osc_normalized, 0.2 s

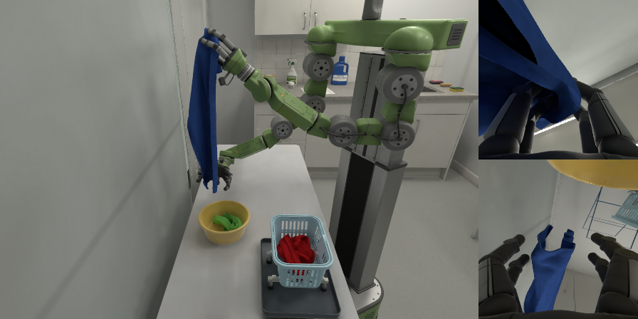R 603 -159 214, 58 81 6, -78 58 -23, 104, tips 19 -60 147, 18 59 146, -18 60 147, -18 -59 146. L 595 -136 763, 66 -35 66, 7 91 41, 0, tips 19 5 147, 18 -8 148, -18 -5 145, -18 7 148. Base. Camera 904 804 821, -36 -82 -45, -91 41 -2

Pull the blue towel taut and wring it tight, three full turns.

[-0.006, 0.013, 0.035, 0.007, 0.028, -0.179, -0.65, 0.000, 0.000, 0.000, 0.000, 0.000, 0.000, 0.000, 0.000, 0.000, 0.000, 0.000, 0.000, -0.002, 0.001, 0.001, 0.000, 0.000, 0.000, 1.00, 0.000, 0.000, 0.000, 0.000, 0.000, 0.000, 0.000, 0.000, 0.000, 0.000, 0.000, 0.000, 0.000, 0.000, 0.000]
